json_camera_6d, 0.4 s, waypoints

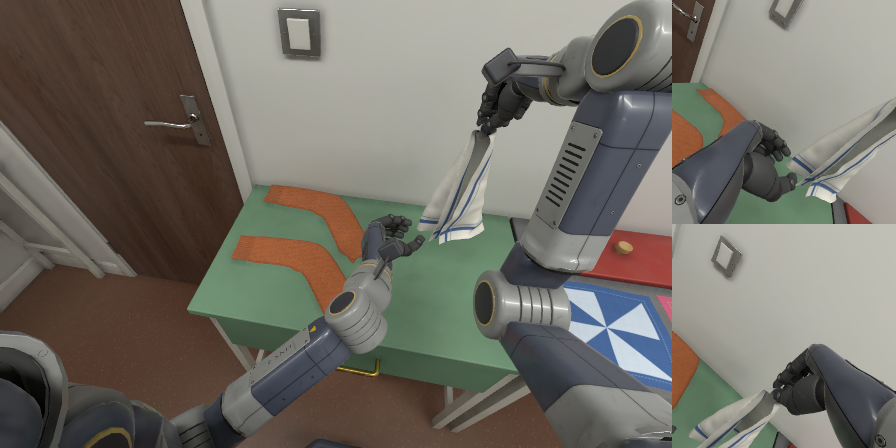R 239 -161 483, 0 40 92, -2 -92 40, 0, tips 15 39 125, 22 50 126, 4 49 125, -12 47 122, -28 49 109. L 146 16 594, 83 -16 54, 50 65 -58, 25, tips 15 -27 124, 21 -67 125, 4 -67 125, -12 -67 122, -28 -69 109. Base. Camera 1455, 0 -67 -75
{"right": {"position": [0.239, -0.161, 0.483], "rotation": [-1.000, 0.019, -0.011, -0.022, -0.917, 0.399], "gripper": 0.000, "thumb": [0.015, 0.039, 0.125], "index": [0.022, 0.050, 0.126], "middle": [0.004, 0.049, 0.125], "ring": [-0.012, 0.047, 0.122], "little": [-0.028, 0.049, 0.109]}, "left": {"position": [0.146, 0.016, 0.594], "rotation": [0.261, -0.747, -0.612, 0.499, 0.647, -0.577], "gripper": 0.025, "thumb": [0.015, -0.027, 0.124], "index": [0.021, -0.067, 0.125], "middle": [0.004, -0.067, 0.125], "ring": [-0.012, -0.067, 0.122], "little": [-0.028, -0.069, 0.109]}, "base": [0.000, 0.000, 0.000]}

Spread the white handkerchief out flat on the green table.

{"right": {"position": [0.239, -0.161, 0.483], "rotation": [-1.000, 0.019, -0.011, -0.022, -0.916, 0.399], "gripper": 0.000, "thumb": [0.017, 0.058, 0.117], "index": [0.020, 0.038, 0.120], "middle": [0.005, 0.044, 0.123], "ring": [-0.012, 0.047, 0.122], "little": [-0.027, 0.049, 0.109]}, "left": {"position": [0.179, 0.011, 0.613], "rotation": [0.232, -0.750, -0.619, 0.528, 0.631, -0.567], "gripper": 0.013, "thumb": [0.016, -0.034, 0.123], "index": [0.021, -0.063, 0.125], "middle": [0.004, -0.065, 0.125], "ring": [-0.012, -0.067, 0.122], "little": [-0.027, -0.069, 0.109]}, "base": [0.000, 0.000, 0.000]}
